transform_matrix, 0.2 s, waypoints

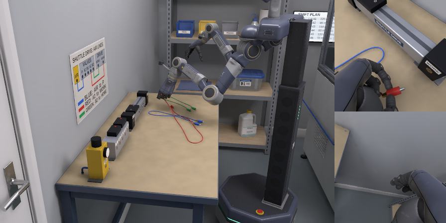R 545 -62 226, 0 0 -100, 100 0 0, 96, tips 15 -12 123, 21 106 124, 4 106 125, -13 107 122, -28 104 102. L 563 305 61, 43 -33 -84, 5 -92 38, 1, tips 17 -36 106, 21 -59 108, 7 -46 62, -10 -43 55, -22 -42 50. Base. Camera -454 1845 725, 50 -78 -38, -84 -54 0
right matrix: 0.000 1.000 -0.002 0.545 1.000 0.000 -0.003 -0.062 -0.003 -0.002 -1.000 0.226; gripper: 0.096; thumb: 0.015 -0.012 0.123; index: 0.021 0.106 0.124; middle: 0.004 0.106 0.125; ring: -0.013 0.107 0.122; little: -0.028 0.104 0.102
left matrix: 0.904 0.045 0.425 0.563 0.199 -0.924 -0.326 0.305 0.378 0.380 -0.844 0.061; gripper: 0.001; thumb: 0.017 -0.036 0.106; index: 0.021 -0.059 0.108; middle: 0.007 -0.046 0.062; ring: -0.010 -0.043 0.055; little: -0.022 -0.042 0.050
base: 0.000 0.000 0.000

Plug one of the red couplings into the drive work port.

left matrix: 0.868 0.175 0.464 0.569 0.351 -0.878 -0.326 0.300 0.350 0.446 -0.824 0.057; gripper: 0.000; thumb: 0.020 -0.047 0.100; index: 0.021 -0.047 0.100; ring: -0.011 -0.043 0.056; little: -0.022 -0.042 0.051
